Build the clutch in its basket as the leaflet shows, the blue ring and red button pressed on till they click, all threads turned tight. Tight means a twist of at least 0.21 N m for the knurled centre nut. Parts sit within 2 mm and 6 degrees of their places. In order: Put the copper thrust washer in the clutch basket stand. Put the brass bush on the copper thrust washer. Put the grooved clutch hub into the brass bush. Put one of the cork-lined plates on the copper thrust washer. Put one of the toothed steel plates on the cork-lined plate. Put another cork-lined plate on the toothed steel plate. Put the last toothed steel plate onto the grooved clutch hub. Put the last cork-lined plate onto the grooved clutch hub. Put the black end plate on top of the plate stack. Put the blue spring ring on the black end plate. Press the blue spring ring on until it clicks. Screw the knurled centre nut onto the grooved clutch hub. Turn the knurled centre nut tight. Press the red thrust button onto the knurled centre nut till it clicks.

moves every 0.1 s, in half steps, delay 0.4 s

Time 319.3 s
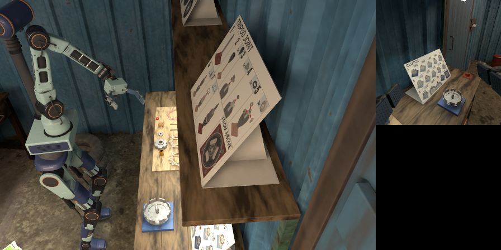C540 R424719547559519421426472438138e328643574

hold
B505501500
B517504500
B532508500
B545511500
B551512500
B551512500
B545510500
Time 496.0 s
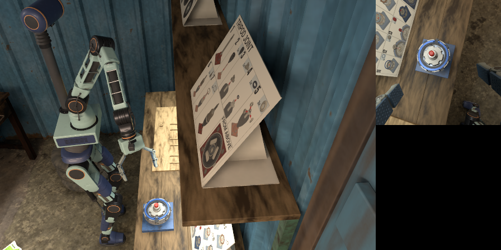C540 R437766481520592467414500449138e397656575

done
